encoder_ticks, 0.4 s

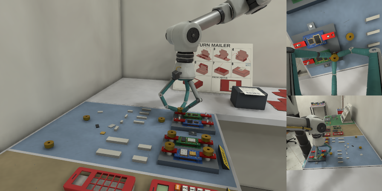R joints 23 81 -53 115 -112 68 -98, 316 -361 12, 0 1 -100, 69 -72 -1, 20, tips 0 -16 166, 15 8 167, -13 8 167. Torso joints 493. Base. Camera 308 315 298, 21 -93 -30, -97 -22 2
2308,2964,1450,3362,775,2821,933,20,0,-16,166,15,8,167,-13,8,167,493,0,0,2048

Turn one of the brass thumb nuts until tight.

2309,2965,1450,3363,773,2819,1585,5,0,-11,164,7,4,163,-8,4,164,493,0,0,2048
